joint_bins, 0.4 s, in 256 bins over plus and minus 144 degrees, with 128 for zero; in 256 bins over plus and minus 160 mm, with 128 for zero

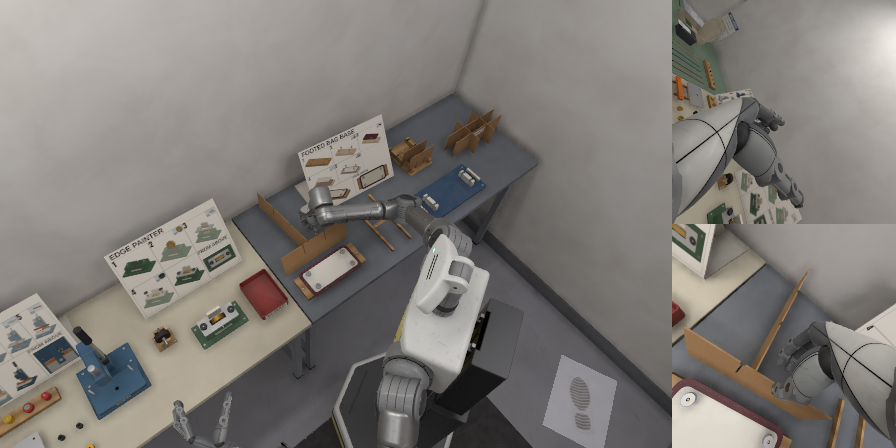R joints 27 44 -27 112 39 -102 68, 581 -320 129, -33 17 -93, 83 -43 -37, 26, tips 15 30 134, 26 71 135, 7 71 135, -11 43 71. L joints -21 56 29 134 64 -18 103, 508 451 488, 57 -81 17, -82 -57 2, 104, tips 9 10 133, 25 -112 135, 7 -113 135, -11 -113 131. Torso joints 807. Base. Camera 146 596 1735, 19 -51 -84, -91 -41 4

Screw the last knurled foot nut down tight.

128 128 128 128 128 128 128 63 128 128 128 128 128 128 128 128 128 128 128 128 128 128 128 128 128 128 128 255 128 128 128 128 128 128 128 128 128 128 128 128 128 128 128 128
